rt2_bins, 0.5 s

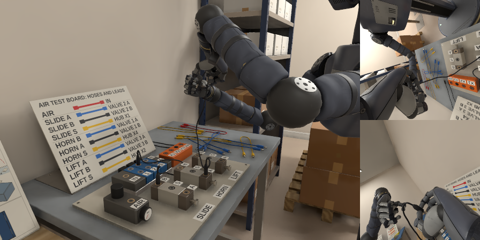R 563 -4 1136, -26 96 6, 87 21 44, 0, tips 18 35 105, 19 55 107, 6 45 63, -10 43 56, -22 42 51. L 539 88 1156, 59 -50 -64, 79 52 32, 12, tips 18 -28 107, 17 -66 108, 6 -43 75, -10 -40 66, -22 -39 60. Base. Camera 448 938 1251, 18 -95 -25, -98 -19 0

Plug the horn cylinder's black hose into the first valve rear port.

0 128 128 128 128 128 128 254 129 128 129 128 128 127 128 128 128 128 128 128 128 128 128 140 102 138 142 109 63 223 128 128 128 128 128 128 128 128 128 128 128 128 128 128 128 128 128 128
